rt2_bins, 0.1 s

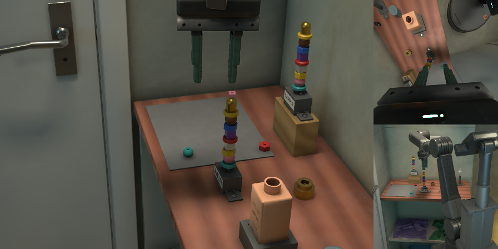R 612 36 1077, -1 0 -100, -83 55 1, 39. Camera 121 -592 1468, 49 70 -51, 82 -57 0

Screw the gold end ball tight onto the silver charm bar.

0 125 128 128 128 128 128 165
